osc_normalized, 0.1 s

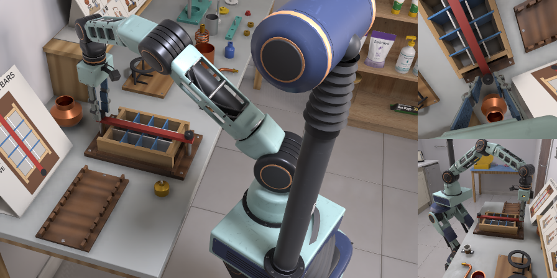R 647 -15 871, 0 0 -100, -22 98 -1, 35. Base. Camera -269 748 1807, 42 -62 -67, -80 -60 6

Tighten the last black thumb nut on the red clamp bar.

[0.000, 0.002, -0.002, -0.001, 0.003, 0.115, 0.49, 0.000, 0.000, 0.000]
